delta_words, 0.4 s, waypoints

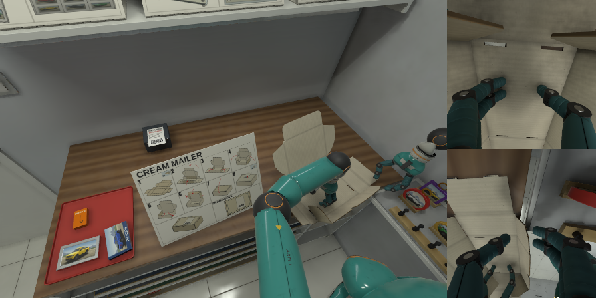R 642 685 425, -26 96 -8, 49 6 -87, 36, tips 0 -27 145, 12 26 147, -12 26 147. L 391 745 397, 10 99 4, -50 2 86, 50, tips 0 34 146, 12 -33 146, -12 -33 146. Base. Camera 1605, 1 76 65, 100 -1 0

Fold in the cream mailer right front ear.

R left 3 down 35 away 4 tipaway 0 open 1t500500500i500501500m500501500 L down 11 tipaway 1 open 3t500500500i500495503m500501500 B500500500
